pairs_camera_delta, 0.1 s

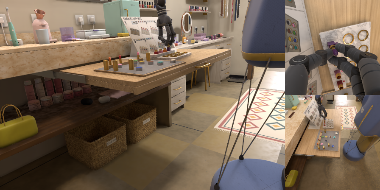R 164 -345 1315, 20 96 18, 62 2 -78, 0, tips 0 -9 175, 15 14 178, -15 0 174. Base. Camera 987, -7 -95 -31

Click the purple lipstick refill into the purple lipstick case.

position x=+0 y=+6 z=+2 thumb thumb_x=+0 thumb_y=+12 thumb_z=-6 index index_x=+0 index_y=-12 index_z=-4 middle middle_x=+0 middle_y=-5 middle_z=-3 | base forward=+0 left=+0 turn_left=+0.0
